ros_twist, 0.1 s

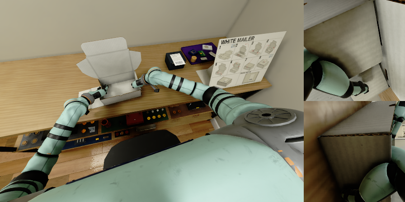R 506 -55 866, 56 -1 -83, -1 100 -1, 5, tips 9 22 103, 17 39 103, 3 40 104. L 526 157 897, 91 1 -42, -1 100 0, 16, tips 13 -28 106, 19 -57 108, 4 -56 107. Base. Head -17 58. Camera 86 -19 1417, 45 -16 -88, -30 -95 2

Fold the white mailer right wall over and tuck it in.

right_twist: {linear: {x: 0.000, y: 0.000, z: 0.000}, angular: {x: 0.00, y: 0.00, z: 0.00}}
right_gripper: {position: 0.000}
right_thumb: {thumb_x: 0.000, thumb_y: 0.000, thumb_z: 0.000}
right_index: {index_x: 0.000, index_y: 0.000, index_z: 0.000}
right_middle: {middle_x: 0.000, middle_y: 0.000, middle_z: 0.000}
left_twist: {linear: {x: 0.000, y: 0.000, z: 0.000}, angular: {x: 0.00, y: 0.00, z: 0.00}}
left_gripper: {position: 0.081}
left_thumb: {thumb_x: 0.007, thumb_y: 0.055, thumb_z: -0.031}
left_index: {index_x: -0.007, index_y: -0.050, index_z: -0.036}
left_middle: {middle_x: -0.001, middle_y: -0.073, middle_z: -0.043}
cmd_vel: {linear: {x: 0.000, y: 0.000}, angular: {z: 0.00}}
head: {pan: 0.00, tilt: 0.00}
